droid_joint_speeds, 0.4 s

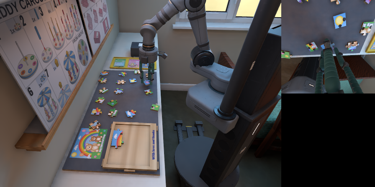R joints -6 -46 12 122 -13 54 -58, 391 238 49, -1 0 -100, 100 8 -1, 46. Torso joints 581. Base. Camera -301 779 633, 64 -46 -61, -58 -82 1

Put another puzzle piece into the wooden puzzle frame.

[-0.63, 0.10, 0.09, -0.17, -0.02, 0.09, 1.89, 0.72, 0.000, 0.000, 0.000, 0.000]
